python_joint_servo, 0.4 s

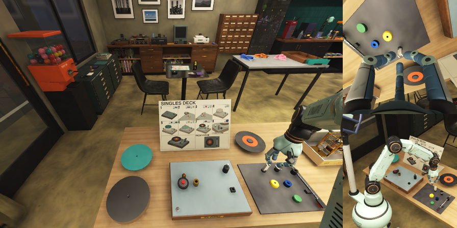R joints 36 23 99 6 52 -66, 390 -285 133, -1 1 -100, 90 44 -1, 22, tips 0 -19 147, 17 9 147, -16 9 146. Torso joints 268. Base. Camera 59 205 681, 79 -5 -61, -6 -100 0
arm.servo_j([0.624, 0.393, 1.735, 0.109, 0.915, -1.145])
arm.gripper.move(0.022)
arm.move_thumb(0.000, -0.019, 0.147)
arm.move_index(0.017, 0.009, 0.147)
arm.move_middle(-0.016, 0.009, 0.146)
torso.move(0.268)
base.move(0.000, 0.000, 0.000)

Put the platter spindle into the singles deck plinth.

arm.servo_j([0.716, 0.571, 1.481, 0.113, 0.987, -1.231])
arm.move_thumb(0.000, -0.018, 0.146)
arm.move_middle(-0.017, 0.009, 0.146)
